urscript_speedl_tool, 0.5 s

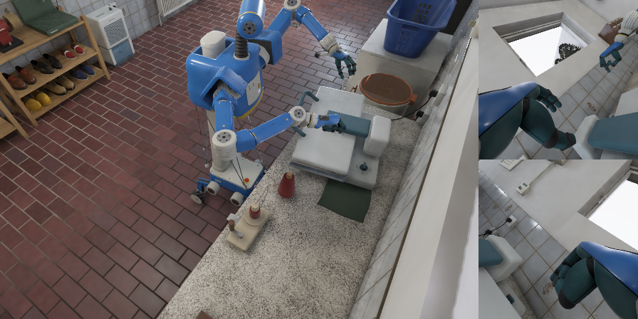R 429 947 930, 62 78 -7, 78 -62 -7, 0, tips 21 44 80, 17 48 124, 6 44 74. L 538 918 1311, 28 70 -65, -28 71 64, 58, tips 15 -10 124, 21 -83 125, 4 -83 125. Base. Camera 1256, -1 77 63, 100 1 0

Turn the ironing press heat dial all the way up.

speedl(in_tool([0.008, -0.036, -0.110, -0.36, -0.08, 0.11]), a=5) # right
rq_move(255) # right
set_thumb([0.000, 0.000, 0.000]) # right
set_index([0.000, 0.000, 0.000]) # right
set_middle([0.000, 0.000, 0.000]) # right
speedl(in_tool([0.001, 0.000, 0.000, 0.00, 0.00, 0.00]), a=5) # left
rq_move(101) # left
set_thumb([0.000, 0.000, 0.000]) # left
set_index([0.000, 0.000, 0.000]) # left
set_middle([0.000, 0.000, 0.000]) # left
set_base([0.000, 0.000, 0.000])
